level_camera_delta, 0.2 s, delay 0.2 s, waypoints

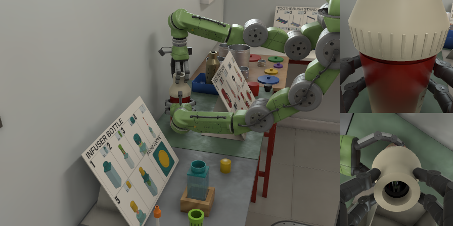R 30 581 1510, -1 100 0, -23 -1 97, 43, tips 20 -29 146, 18 31 146, -18 31 146, -18 -29 146. L 28 706 1503, -1 18 98, 100 0 1, 84, tips 18 51 147, 18 -49 146, -18 -49 146, -18 50 146. Base. Camera 815, -1 45 90, 100 2 0

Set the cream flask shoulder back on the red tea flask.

R500503500500478500516t499491501i500508500m500507500r500492500 L500501501500499500485t500456492i501557479m501561480r501440479 B500500500
